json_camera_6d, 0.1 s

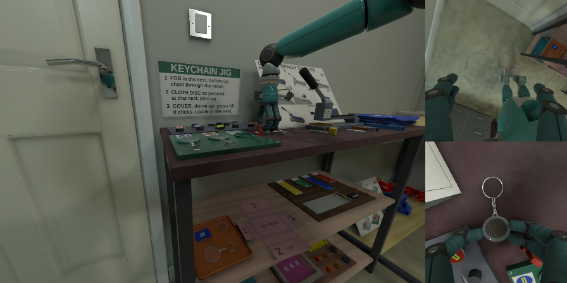R 185 -40 513, 0 97 26, 4 26 -97, 37, tips 0 -28 130, 12 26 131, -12 26 131. L -359 -152 -109, 0 97 25, 70 -18 69, 126, tips 0 75 145, 12 -74 147, -12 -74 147. Base. Head -46 15. Camera 97, 0 -97 -25
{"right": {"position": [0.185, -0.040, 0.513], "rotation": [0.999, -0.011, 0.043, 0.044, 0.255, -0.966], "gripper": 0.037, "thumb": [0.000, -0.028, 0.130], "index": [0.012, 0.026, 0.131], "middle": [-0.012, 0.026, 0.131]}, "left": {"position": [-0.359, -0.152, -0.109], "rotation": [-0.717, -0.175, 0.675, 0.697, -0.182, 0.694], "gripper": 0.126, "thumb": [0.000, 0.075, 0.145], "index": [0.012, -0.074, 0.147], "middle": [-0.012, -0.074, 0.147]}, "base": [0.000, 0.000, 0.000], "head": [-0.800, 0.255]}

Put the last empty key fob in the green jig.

{"right": {"position": [0.185, -0.055, 0.509], "rotation": [0.999, -0.010, 0.043, 0.044, 0.255, -0.966], "gripper": 0.022, "thumb": [0.000, -0.023, 0.128], "index": [0.012, 0.021, 0.129], "middle": [-0.012, 0.021, 0.130]}, "left": {"position": [-0.359, -0.152, -0.109], "rotation": [-0.717, -0.175, 0.675, 0.697, -0.182, 0.694], "gripper": 0.126, "thumb": [0.000, 0.075, 0.145], "index": [0.012, -0.074, 0.147], "middle": [-0.012, -0.074, 0.147]}, "base": [0.000, 0.000, 0.000], "head": [-0.797, 0.255]}
